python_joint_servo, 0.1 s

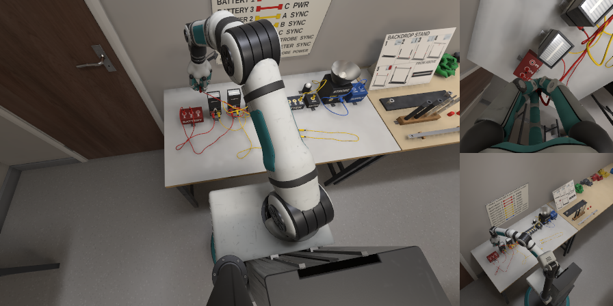R joints -16 48 72 4 58 -149, 700 200 992, 2 7 -100, -96 29 0, 7, tips 0 -4 145, 8 1 147, 10 11 144, -12 10 143, -9 0 147. Torso joints 734. Base. Camera 5 177 1659, 44 -7 -90, -17 -99 0
arm.servo_j([-0.278, 0.831, 1.255, 0.074, 1.017, -2.607])
arm.gripper.move(0.007)
arm.move_thumb(0.000, -0.004, 0.145)
arm.move_index(0.008, 0.001, 0.147)
arm.move_middle(0.010, 0.011, 0.144)
arm.move_ring(-0.012, 0.010, 0.143)
arm.move_little(-0.009, 0.000, 0.147)
torso.move(0.734)
base.move(0.000, 0.000, 0.000)

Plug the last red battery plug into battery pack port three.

arm.servo_j([-0.288, 0.931, 1.108, 0.060, 1.064, -2.658])
arm.gripper.move(0.028)
arm.move_thumb(0.000, 0.024, 0.121)
arm.move_index(-0.035, 0.011, 0.105)
arm.move_middle(-0.013, -0.018, 0.113)
arm.move_ring(0.012, -0.017, 0.114)
arm.move_little(0.031, 0.010, 0.106)
